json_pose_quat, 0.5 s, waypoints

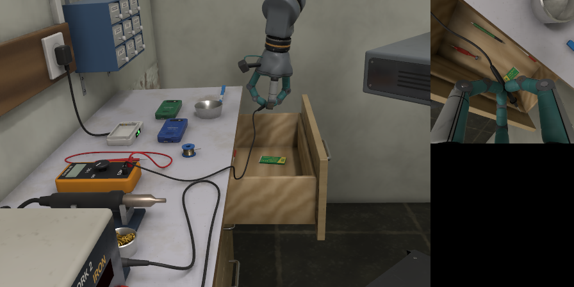R 470 154 199, 17 6 -98, 75 -65 9, 2, tips 0 -7 132, 12 7 132, -6 2 132. Camera -267 898 552, 73 -56 -39, -63 -77 -7
{"arm": {"position": [0.470, 0.154, 0.199], "rotation": [0.007, 0.905, 0.415, 0.088], "gripper": 0.002, "thumb": [0.000, -0.007, 0.132], "index": [0.012, 0.007, 0.132], "middle": [-0.006, 0.002, 0.132]}}

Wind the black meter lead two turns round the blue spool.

{"arm": {"position": [0.567, 0.134, 0.203], "rotation": [0.034, 0.862, 0.493, 0.116], "gripper": 0.000, "thumb": [0.000, 0.000, 0.127], "index": [0.002, 0.001, 0.125], "middle": [0.003, -0.002, 0.125]}}
